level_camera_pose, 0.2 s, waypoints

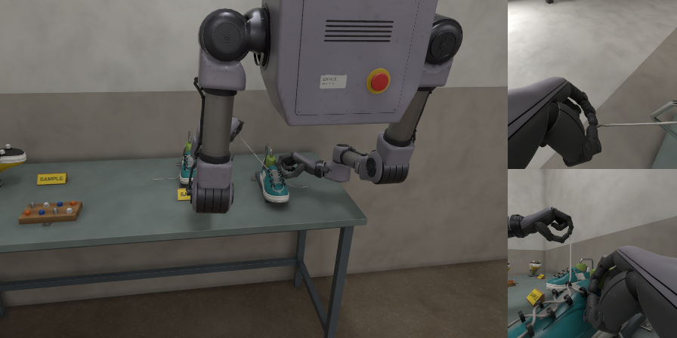R 107 606 1239, -86 51 -10, -44 -60 67, 0, tips 16 38 108, 21 54 109, 5 43 74, -11 40 66, -27 38 60. L -51 470 1277, 20 52 83, -42 81 -40, 0, tips 16 -38 108, 21 -50 109, 5 -45 63, -12 -43 56, -28 -40 51. Base. Camera 1496, 1 43 90, 100 -3 0
R527652560414551490456440567000t500500500i500500500m500500500r500500500l500500500 L487618569520552583458581460000t500500500i500500500m500500500r500500500l500500500 B500500500

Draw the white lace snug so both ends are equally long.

R526652559415551490456440567000t500503500i500496501r500499500l500500499 Lt503493497i499510493
